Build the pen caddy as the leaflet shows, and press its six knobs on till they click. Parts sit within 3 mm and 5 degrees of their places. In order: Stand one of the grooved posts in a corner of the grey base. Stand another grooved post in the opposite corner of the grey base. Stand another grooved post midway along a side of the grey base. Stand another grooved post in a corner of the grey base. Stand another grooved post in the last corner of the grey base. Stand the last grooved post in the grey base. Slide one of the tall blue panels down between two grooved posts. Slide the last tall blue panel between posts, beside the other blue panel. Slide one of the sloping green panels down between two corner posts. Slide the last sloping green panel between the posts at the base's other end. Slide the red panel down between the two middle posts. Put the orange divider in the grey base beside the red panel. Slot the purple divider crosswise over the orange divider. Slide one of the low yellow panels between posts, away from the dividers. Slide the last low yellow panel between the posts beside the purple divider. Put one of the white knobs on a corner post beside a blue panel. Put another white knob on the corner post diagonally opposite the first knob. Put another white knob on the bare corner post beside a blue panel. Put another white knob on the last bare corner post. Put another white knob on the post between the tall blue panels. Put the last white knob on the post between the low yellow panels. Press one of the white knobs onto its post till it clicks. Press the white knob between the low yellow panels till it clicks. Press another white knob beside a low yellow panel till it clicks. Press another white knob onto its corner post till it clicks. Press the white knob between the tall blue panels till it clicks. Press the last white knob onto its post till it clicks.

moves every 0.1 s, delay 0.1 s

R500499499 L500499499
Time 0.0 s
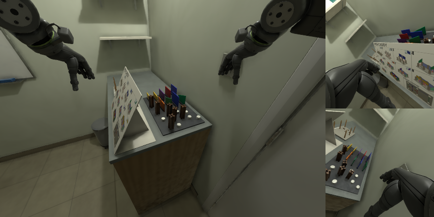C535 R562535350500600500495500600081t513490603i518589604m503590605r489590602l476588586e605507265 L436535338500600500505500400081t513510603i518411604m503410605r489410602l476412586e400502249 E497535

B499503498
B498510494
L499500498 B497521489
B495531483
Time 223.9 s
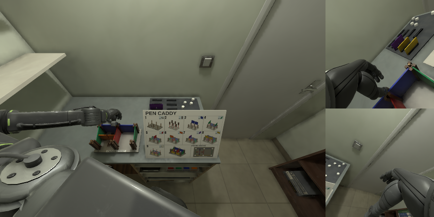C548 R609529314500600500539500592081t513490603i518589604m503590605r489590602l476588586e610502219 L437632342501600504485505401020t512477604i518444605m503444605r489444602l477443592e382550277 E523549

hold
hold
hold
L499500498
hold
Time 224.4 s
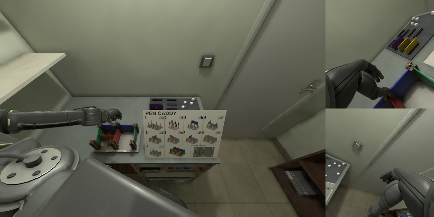C548 R609529314500600500539500592081t513490603i518589604m503590605r489590602l476588586e610502219 L437632342502600504485505401020t512477604i518444605m503444605r489444602l477443592e382551277 E523549

hold
hold
hold
Lt500503501i500495501m500498501r500501500
Lt500513502i501484502m500490502r501510494l501504498
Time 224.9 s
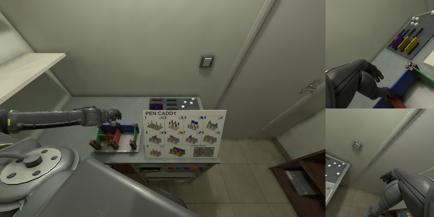C548 R609529314500600500539500592081t513490603i518589604m503590605r489590602l476588586e610502219 L437633342502600504485505401020t512477604i518444605m503444605r489444602l477443592e382551277 E523549

Lt500525501i502475501m501478502r501519480l504517489
Lt500529498i502475499m502471500r502522463l506524474
Lt500522497i501481497m502475499r500512463l505519467
Lm501486498r501504474l502509471
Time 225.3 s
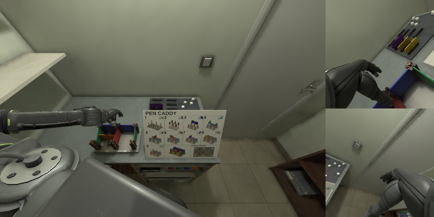C548 R609529314500600500539500592081t513490603i518589604m503590605r489590602l476588586e610502219 L437633342502600504485505401071t512503605i520418606m505420607r490466575l482464575e382550277 E523549

Lr501500491l500501482
hold
L501499500t500498501i500503501m500502500r500499497l500499496
L504499507t500492501i500509501m500508500r500499497
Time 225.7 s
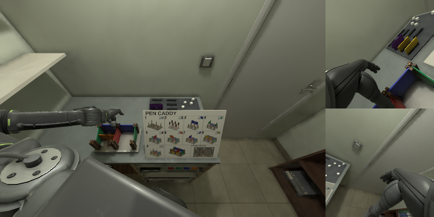C548 R609529314500600500539500592081t513490603i518589604m503590605r489590602l476588586e610502219 L437633342502600504485505401081t512510603i520411604m505411605r492467559l482467551e382550277 E523549

L509499517500499500500t500489501i500512501m500512500
L515499532t500489501i500511500m500511500
L521499545499498500500i500509499m500512500
L525499555499498500500t500496499i500510500m500512500
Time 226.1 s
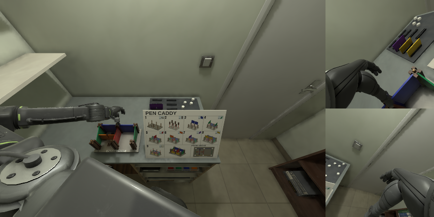C548 R609529314500600500539500592081t513490603i518589604m503590605r489590602l476588586e610502219 L440633349502600504485504401062t512499606i519424606m505423605r492466556l482467550e383552281 E523549

L528499560499497500500t500497498i500511500m500512500
L529499562t500493499i500512500m500512500
L530499561500497500500t500489500i500512500m500512500
L532500558t500488500i500505500m500505500e539514548
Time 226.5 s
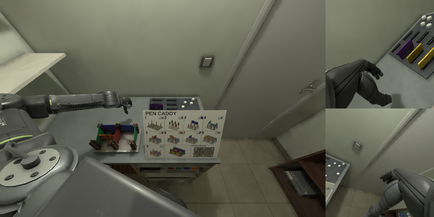C549 R609529314500600500539500592081t513490603i518589604m503590605r489590602l476588586e610502218 L449633368501600502488502401043t512493604i519438606m505437606r492466556l482467550e391559296 E523549

L536501553500497500500t500489500i500505500m500505500e542513545
L541502546t500490500
L546505538500498501500t501497499i500505499m500505499r500500499
L552508529500498501500t500499500i500501500m500501500
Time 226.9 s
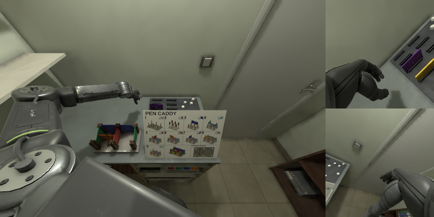C549 R609529314500600500539500592081t513490603i518589604m503590605r489590602l476588586e610502218 L460634385502600501491501400024t512480605i519444606m505444606r492466556l482467550e403564311 E523549

L558511520t500498500i500501500m500501500
L563513513t501490498i500504499m500504498r500500499l500500499
L564515508500499500500t500499500i500499500m500499500r500500501l500501500
L558519505t500499500e553516519
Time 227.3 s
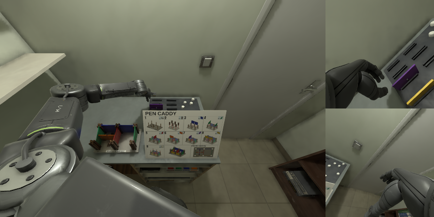C549 R609529313500600500539500592081t513490603i518589604m503590605r489590602l476588586e610502218 L479638392501600500492501400015t513475604i520447605m505447604r492466555l482467550e419569321 E523549

L548523503500499500500t499503501r500500501l500500501e548515514
L530525501501499500500
L515523500
L504516499
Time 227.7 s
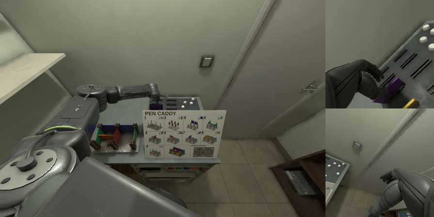C549 R609529313500600500539500592081t513490603i518589604m503590605r489590602l476588586e609502218 L493645394500600500493500400020t513477604i520444605m505444605r492466556l482467550e434574326 E523549

L500508499
hold
hold
hold
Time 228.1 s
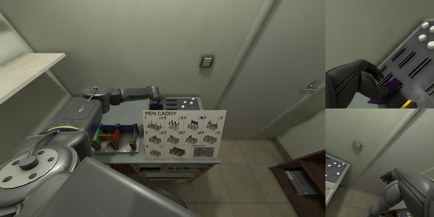C549 R609529313500600500539500592081t513490603i518589604m503590605r489590602l476588586e610502218 L494648394501600501494501400020t512477604i520444605m505444605r492466556l482467550e437576326 E523549

L500503499
L500508498
L500514498
L500516499
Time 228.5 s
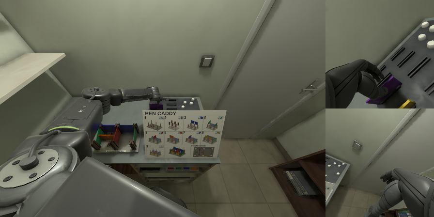C549 R609529313500600500539500592081t513490603i518589604m503590605r489590602l476588586e609502218 L494650394501600501493501400020t512477604i520444605m505444605r492466556l482467550e437577326 E523549

L500515499
L500511499
hold
L499502499
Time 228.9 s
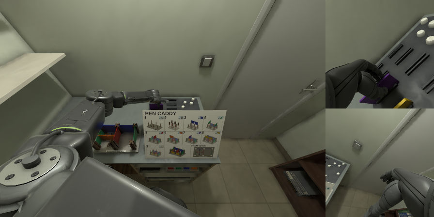C549 R609529313500600500539500592081t513490603i518589604m503590605r489590602l476588586e609502218 L495655394501600501493501400020t512477604i520444605m505444605r492466556l482467550e439580325 E523549

hold
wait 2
Lt500495500i500505500m500505500
L499500499
Lt500495500i500505500m500505500
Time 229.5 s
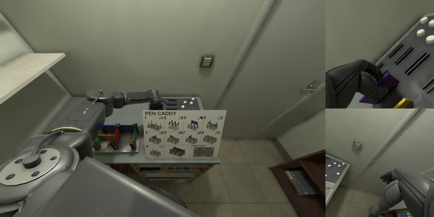C549 R609529313500600500539500592081t513490603i518589604m503590605r489590602l476588586e609502218 L495655394501600501493501400019t512477604i520445605m505445605r492466556l482467550e439580325 E523549

Lt500495500i500505500m500505500
Lt500496500i500505500m500505500
Lt500496500i500505500m500505500
Lt500495500i500506500m500505500
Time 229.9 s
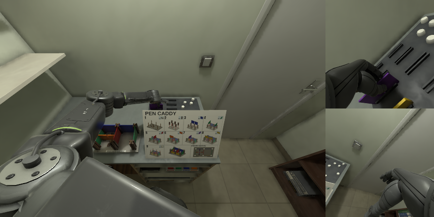C549 R609529313500600500539500592081t513490603i518589604m503590605r489590602l476588586e609502218 L494655394501600501493501400006t513470605i520451606m505452606r492466556l482467550e439580325 E523549

Lt500495500i500506500m500505500
Lt500497499i500502499m500501499
L500497498t501492497i499503498m500503498r500500498l501500499
L500488498t502487494i498505497m500504496l501500498
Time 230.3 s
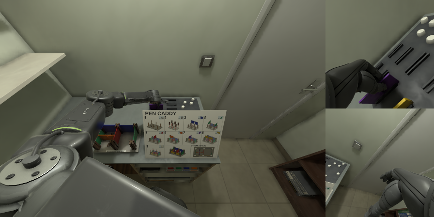C549 R609529313500600500539500592081t513490603i518589604m503590605r489590602l476588586e609502218 L494655394501600501494501400001t513469605i520455606m505455606r492466556l482467550e439580325 E523549

L499476498500501500500t502486494i498506497m499506497r500500497
L492464495500503500500i498508497m499507497l501500498
L483456489500507500500r500500498l501500498e467475498
L468458479501513500500t501488496r500500498e449471490
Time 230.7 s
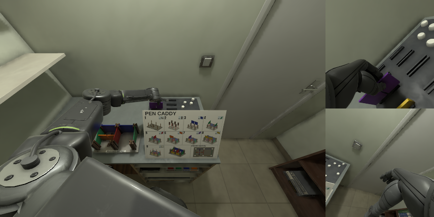C549 R609529313500600500539500592081t513490603i518589604m503590605r489590602l476588586e609502218 L494649393501600501492501400000t513467604i519455605m505455605r492466553l482467548e436577325 E523549

L455463470501519499500r500500498l500500498
L445469464501523499500
L441472461500525499500t501487495m500506497r500500498l500500498
L440473460500525499500
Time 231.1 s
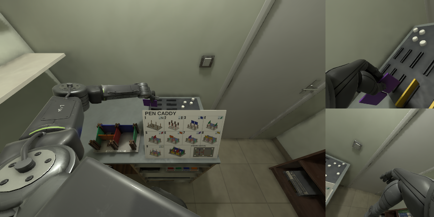C549 R609529313500600500539500592081t513490603i518589604m503590605r489590602l476588586e609502218 L482637386501600502475503403000t513467604i519455605m505456605r492467551l482467546e417568320 E523549

L441474460501525499500
L443476460501525499500r500499498l500499498
L445478459501526499500
L448479460501526499500
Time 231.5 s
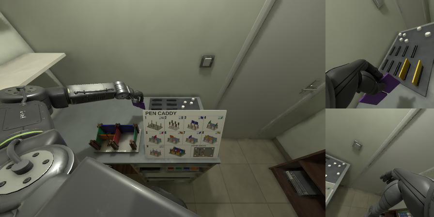C549 R609529314500600500539500592081t513490603i518589604m503590605r489590602l476588586e610502218 L463629374502600503449504414000t513467604i519455605m506456605r492467549l482467545e397560305 E523549

L451481460501526499500
L454484459501526499500r500499499l500499499
L457486459501526498500
L460489458500525498500
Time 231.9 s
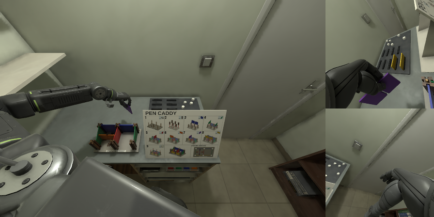C549 R609529314500600500539500592081t513490603i518589604m503590605r489590602l476588586e610502219 L447623361504600503427505432000t513467604i519455605m506456605r492466548l482466543e386555288 E523549

L463491458500525498500e487496462
L467493457500526498500r499499499e489499465
L469496457501526498500e491502469
L471497457501526498500e494501471
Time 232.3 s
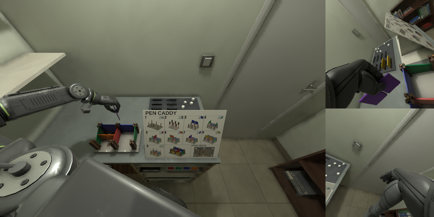C548 R609529314500600500539500592081t513490603i518589604m503590605r489590602l476588586e610502219 L434619348506600502411506455000t513467604i519455605m506456605r492465547l482465543e381552275 E523549

L472499457500526498500e495501474
L473499456500526498500
L474501457500525499500
L477507463500522499500
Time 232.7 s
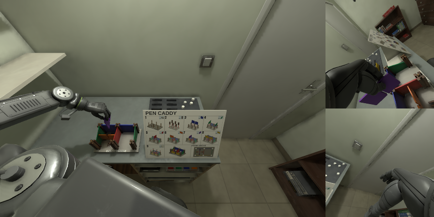C548 R609529314500600500539500592081t513490603i518589604m503590605r489590602l476588586e610502219 L425619334509600501402509483000t513467604i519455605m506456605r491464547l482465542e379553265 E523549

L482514470500518499500
L488520481
L494521490
L498516496
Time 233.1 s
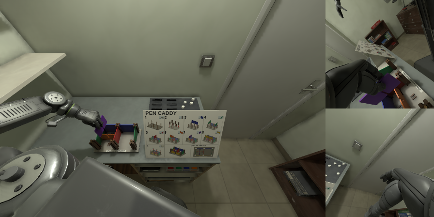C548 R609529314500600500539500592081t513490603i518589604m503590605r489590602l476588586e610502219 L419623324510599500401510504000t513467604i519455605m506456605r491464547l482465542e379553261 E523549

hold
hold
hold
hold
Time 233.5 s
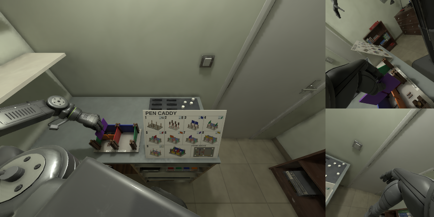C549 R609529314500600500539500592081t513490603i518589604m503590605r489590602l476588586e610502219 L418627323510599499401510506000t513467604i519455605m506456605r491464547l482465542e379553262 E523549

hold
L501504499502500502500
L502507499503499503500
L502507499503499503500
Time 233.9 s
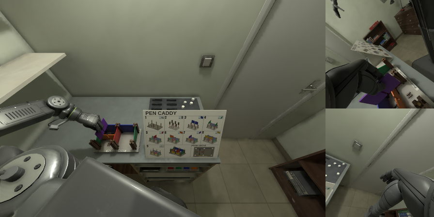C548 R609529314500600500539500592081t513490603i518589604m503590605r489590602l476588586e610502219 L418627323510600500401510505000t513467604i519455605m506456605r491464547l482465542e379553263 E523549

L501505499
L500511498
L500520498
L500525498
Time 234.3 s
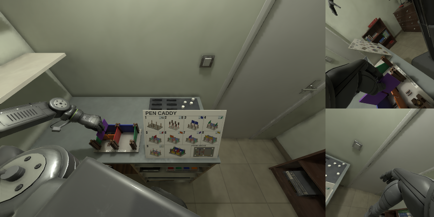C548 R609529314500600500539500592081t513490603i518589604m503590605r489590602l476588586e610502219 L418630323507600502400507505000t513467604i519455605m506456605r491464547l482465542e379553263 E523549

L500525499
L500525499
L500526499
L500523498
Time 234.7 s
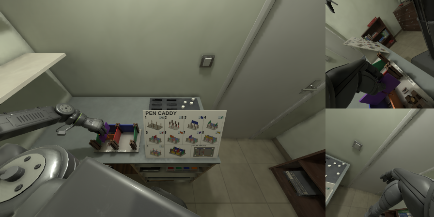C548 R609529314500600500539500592081t513490603i518589604m503590605r489590602l476588586e610502219 L418638323507600502400507505000t513467604i519455605m506456605r491464547l482465542e380555267 E523549

L501518498
L500510499
hold
L500501499t502487495i499506497m499507496
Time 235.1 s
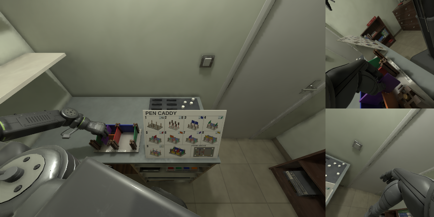C548 R609529314500600500539500592081t513490603i518589604m503590605r489590602l476588586e610502219 L418645323507600502400507505000t513467604i519455605m506456605r491464547l482465542e380556271 E523549

hold
hold
hold
hold
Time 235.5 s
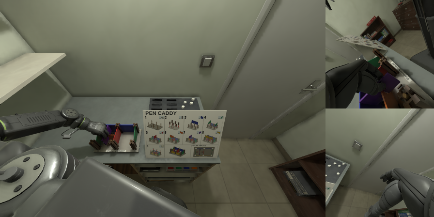C548 R609529314500600500539500592081t513490603i518589604m503590605r489590602l476588586e610502219 L418646323507600503400507505000t513467604i520455605m506456605r491464547l482465542e380556271 E523549

hold
L501499499
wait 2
L501502498501501501500
L501506499501502501500
L501511499500503503500
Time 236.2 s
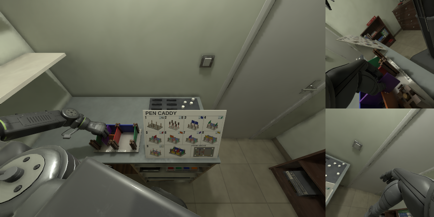C548 R609529314500600500539500592081t513490603i518589604m503590605r489590602l476588586e610502219 L418646323507600503400507505000t513467604i520455605m506456605r491464547l482465542e380556271 E523549

L501514500499503504500
L500514499
L500511499
L500507499
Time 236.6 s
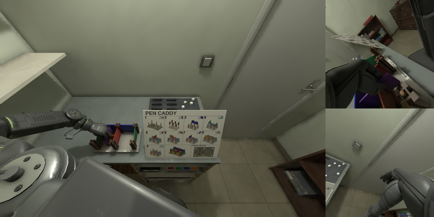C548 R609529314500600500539500592081t513490603i518589604m503590605r489590602l476588586e610502219 L418650323504600502400504508000t513467604i520455605m506456605r491464547l482465542e381556275 E523549

hold
hold
hold
L500500499
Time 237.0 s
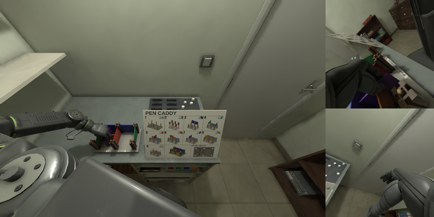C548 R609529314500600500539500592081t513490603i518589604m503590605r489590602l476588586e610502219 L418652323503600502400503508000t513467604i520455605m506456605r491464547l482465542e382557277 E523549

hold
hold
L501500499500500499500
L501500499500501497500
L501500499500501495500
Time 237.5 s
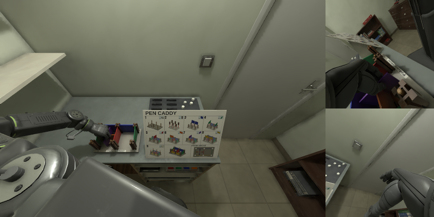C548 R609529314500600500539500592081t513490603i518589604m503590605r489590602l476588586e610502219 L418652323503600502400503508000t513467604i520455605m506456605r491464547l482465542e382557276 E523549

L501500499500502494500
L501500499500501493500
L500500499500501493500
L500499499500501492500
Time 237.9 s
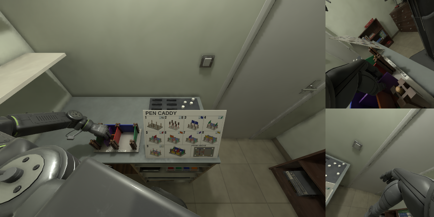C548 R609529314500600500539500592081t513490603i518589604m503590605r489590602l476588586e610502219 L419652324509600502401509510000t513467604i520455605m506456605r491464547l482465542e382557278 E523549

L500499499
L500500498500501500500
L500501498501499505500
L500502498501497509500
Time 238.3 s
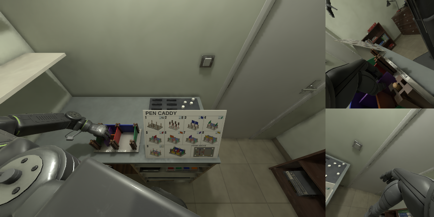C548 R609529314500600500539500592081t513490603i518589604m503590605r489590602l476588586e610502219 L419652323516599501402515511000t513467604i520455605m506456605r491464547l482465542e383558279 E523549

L501501498502496508500
hold
hold
hold
